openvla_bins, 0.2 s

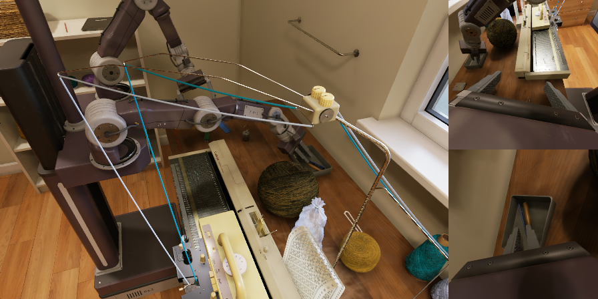R 332 32 1123, 64 58 50, -58 80 -18, 17. L -90 -170 1139, 37 92 -12, -92 38 8, 110. Camera 789, 0 -76 -65

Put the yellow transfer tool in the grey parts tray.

128 128 128 128 128 128 39 128 128 128 128 128 128 255
